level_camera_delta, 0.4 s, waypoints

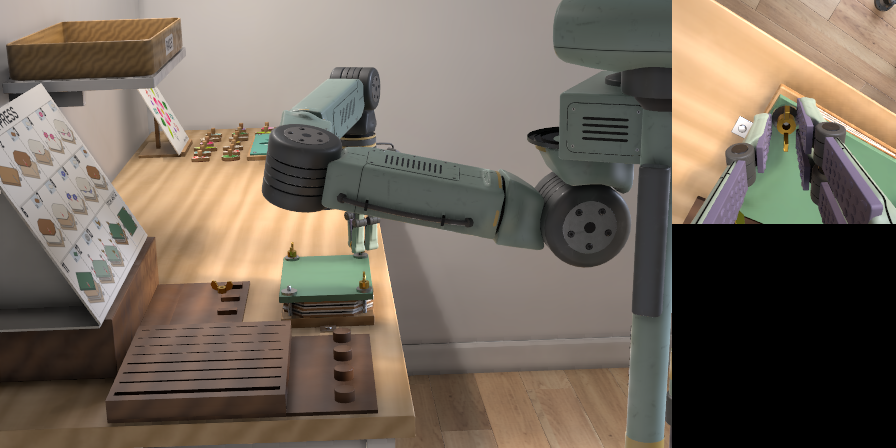R 21 510 1759, 0 100 0, 51 0 -86, 19. Base. Camera 587, -1 27 96, 100 3 0

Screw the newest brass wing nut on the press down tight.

R492495495500500500501 B500499500
